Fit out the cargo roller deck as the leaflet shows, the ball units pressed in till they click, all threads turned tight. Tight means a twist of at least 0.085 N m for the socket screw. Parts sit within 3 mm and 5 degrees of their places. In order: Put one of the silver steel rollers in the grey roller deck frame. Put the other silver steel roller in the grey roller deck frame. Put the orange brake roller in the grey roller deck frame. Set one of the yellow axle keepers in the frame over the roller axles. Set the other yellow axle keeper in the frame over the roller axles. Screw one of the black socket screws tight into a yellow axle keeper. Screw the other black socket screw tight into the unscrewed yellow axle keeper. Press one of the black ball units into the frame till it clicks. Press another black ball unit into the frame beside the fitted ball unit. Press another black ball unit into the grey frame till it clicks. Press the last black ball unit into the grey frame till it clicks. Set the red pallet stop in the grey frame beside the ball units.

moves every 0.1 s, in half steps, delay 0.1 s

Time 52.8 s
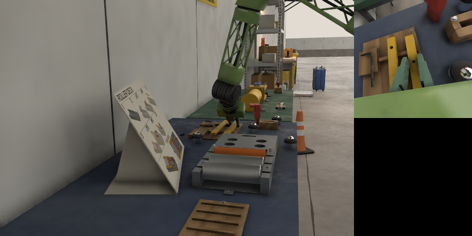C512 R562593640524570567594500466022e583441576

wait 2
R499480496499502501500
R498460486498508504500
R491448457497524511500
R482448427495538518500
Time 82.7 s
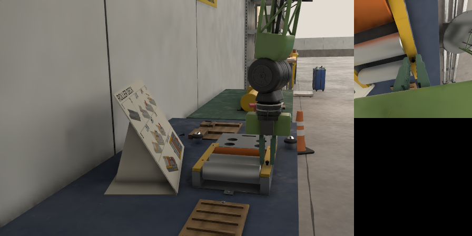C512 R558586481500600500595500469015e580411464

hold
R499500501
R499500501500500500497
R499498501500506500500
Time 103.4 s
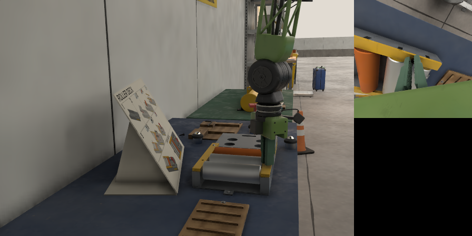C512 R558587482500600500513500401009e580412465

R499498501500580500500
R497498500501580501500
R497500500501580501500
R499500501500580500500
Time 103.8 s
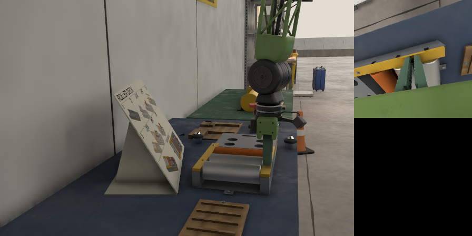C512 R558587481500600500460500408009e580411465

R499498501500580500500
R499498501500580500500
R499498501500580500500
R499498501500580500500
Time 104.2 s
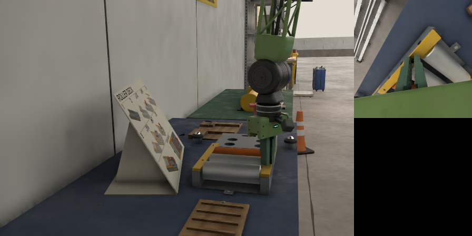C512 R558587481500600500415500448009e580412465

R499498501500580500500
R499500501501580501500
R499500501501580501500
R499500501500580500500
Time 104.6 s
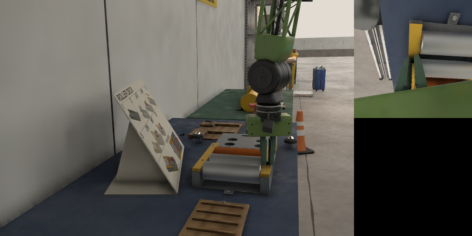C512 R558587481500600500400500507009e580412465

R500500503500582500500
R500498503500582500500
R499498501500580500500
R499498501500580500500
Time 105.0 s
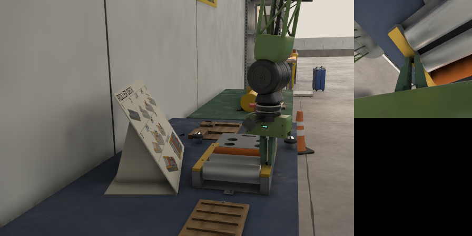C512 R558587481500600500423500564009e580412465

R501500501500580500500
R501500501500580500500
R501500501501580499500
R500500500501580499500
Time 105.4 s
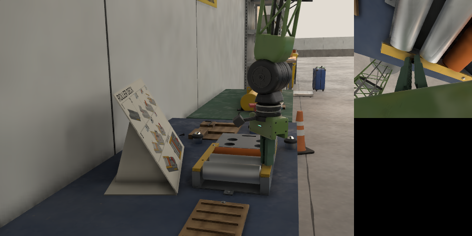C512 R558587481500600500480500598009e580412465

R500500500500582500500
R500500500500580500500
R501498501500570500500
R500498500500540500500
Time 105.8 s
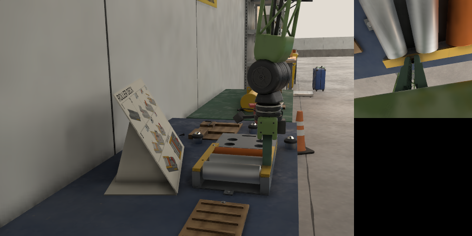C512 R558587482500600500533500594009e580412465

hold
hold
hold
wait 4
R500496500500500500507
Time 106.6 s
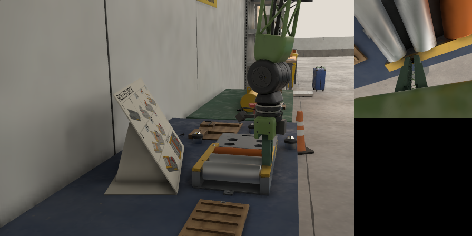C512 R558587482500600500543500590009e580412465

hold
hold
hold
R500502500500490500500
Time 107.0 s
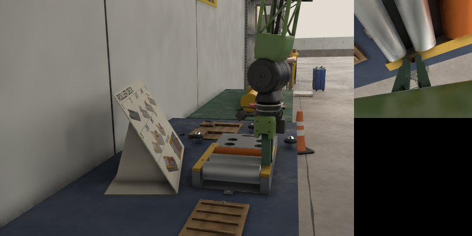C512 R557587482500600500543500590016e580411465

R500500500500460500500
R500500500500432500500
R500500500500420500500
R500500500500418500500
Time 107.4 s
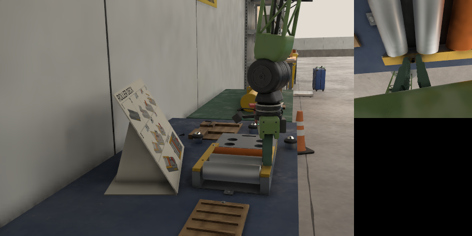C512 R558587482500600500508500600016e580411465

R500500500500418500500
R500500500500418500500
R500500500500420500500
R500500500500420500500
